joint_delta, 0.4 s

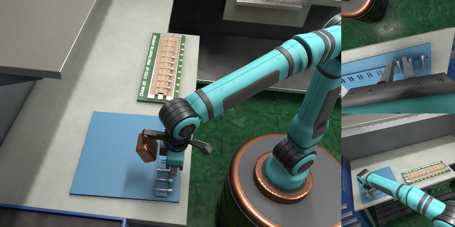R joints -24 0 104 0 76 32, 600 243 38, 0 0 -100, 13 99 0, 23. Camera 684 813 896, -7 -68 -73, -100 6 5

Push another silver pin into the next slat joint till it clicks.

R500502509500488494500
